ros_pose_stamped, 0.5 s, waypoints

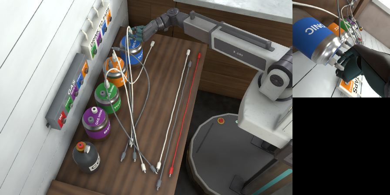R 782 10 972, 95 27 -16, -30 95 -13, 16, tips 13 30 122, 23 62 122, 5 60 123, -8 28 64, -17 31 56. Base. Camera 168 864 2155, 26 -42 -87, -85 -53 0
pose: {position: {x: 0.7823, y: 0.0097, z: 0.9724}, orientation: {x: -0.156, y: 0.746, z: 0.049, w: 0.645}}
gripper: {position: 0.0160}
thumb: {thumb_x: 0.0134, thumb_y: 0.0299, thumb_z: 0.1216}
index: {index_x: 0.0232, index_y: 0.0619, index_z: 0.1223}
middle: {middle_x: 0.0049, middle_y: 0.0599, middle_z: 0.1233}
ring: {ring_x: -0.0081, ring_y: 0.0285, ring_z: 0.0645}
little: {little_x: -0.0174, little_y: 0.0309, little_z: 0.0558}
base: {forward: 0.0000, left: 0.0000, turn_left: 0.000}

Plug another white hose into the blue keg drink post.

pose: {position: {x: 0.7826, y: 0.0102, z: 0.9894}, orientation: {x: -0.117, y: 0.754, z: 0.095, w: 0.639}}
gripper: {position: 0.0218}
thumb: {thumb_x: 0.0138, thumb_y: 0.0276, thumb_z: 0.1216}
index: {index_x: 0.0232, index_y: 0.0653, index_z: 0.1223}
middle: {middle_x: 0.0054, middle_y: 0.0654, middle_z: 0.1228}
ring: {ring_x: -0.0084, ring_y: 0.0295, ring_z: 0.0693}
little: {little_x: -0.0172, little_y: 0.0304, little_z: 0.0623}
base: {forward: 0.0002, left: 0.0000, turn_left: 0.000}
